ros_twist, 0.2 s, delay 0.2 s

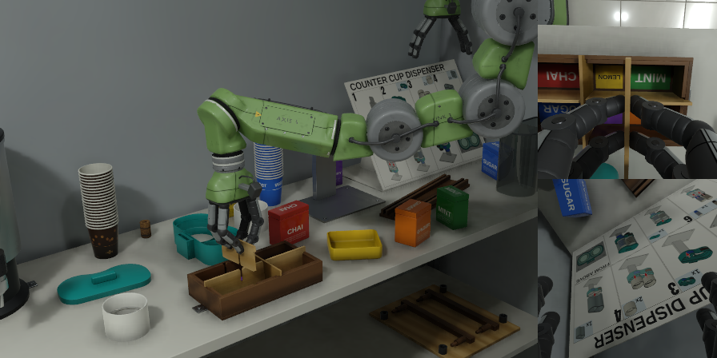R 653 -265 323, 0 0 -100, 46 89 0, 126, tips 18 -74 147, 18 74 147, -18 74 147, -18 -74 147. L 376 579 110, -9 0 -100, 0 100 0, 0, tips 19 6 146, 18 -7 146, -18 -7 146, -18 7 146. Base. Camera -715 1246 718, 77 -53 -35, -58 -82 -4

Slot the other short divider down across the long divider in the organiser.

right_twist: {linear: {x: 0.000, y: 0.000, z: 0.000}, angular: {x: 0.00, y: 0.00, z: 0.00}}
right_gripper: {position: 0.126}
right_thumb: {thumb_x: 0.000, thumb_y: 0.000, thumb_z: 0.000}
right_index: {index_x: 0.000, index_y: 0.000, index_z: 0.000}
right_middle: {middle_x: 0.000, middle_y: 0.000, middle_z: 0.000}
right_ring: {ring_x: 0.000, ring_y: 0.000, ring_z: 0.000}
left_twist: {linear: {x: -0.001, y: -0.005, z: -0.021}, angular: {x: 0.00, y: 0.00, z: 0.00}}
left_gripper: {position: 0.000}
left_thumb: {thumb_x: 0.000, thumb_y: 0.000, thumb_z: 0.000}
left_index: {index_x: 0.000, index_y: 0.000, index_z: 0.000}
left_middle: {middle_x: 0.000, middle_y: 0.000, middle_z: 0.000}
left_ring: {ring_x: 0.000, ring_y: 0.000, ring_z: 0.000}
cmd_vel: {linear: {x: 0.000, y: 0.000}, angular: {z: 0.00}}
